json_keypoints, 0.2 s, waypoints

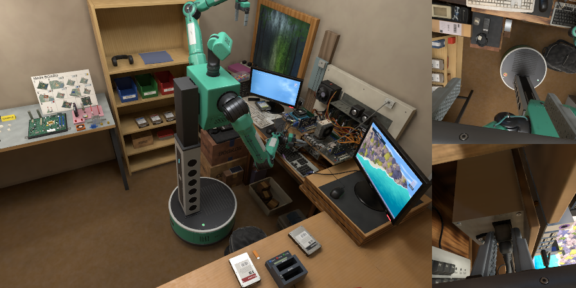R 669 -259 888, 76 -65 0, 0 0 100, 19. L 383 314 1588, 0 0 -100, 0 -100 0, 110. Base. Camera -583 -1287 2068, 36 68 -64, 90 -43 5
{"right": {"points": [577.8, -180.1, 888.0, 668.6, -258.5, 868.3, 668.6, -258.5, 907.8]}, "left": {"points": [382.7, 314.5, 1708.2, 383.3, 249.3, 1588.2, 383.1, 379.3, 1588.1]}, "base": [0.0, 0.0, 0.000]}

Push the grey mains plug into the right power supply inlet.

{"right": {"points": [588.0, -184.1, 888.5, 681.2, -259.7, 878.1, 681.2, -259.7, 898.5]}, "left": {"points": [388.7, 314.7, 1706.8, 388.9, 249.5, 1586.8, 388.7, 379.5, 1586.7]}, "base": [0.3, 0.0, 0.001]}
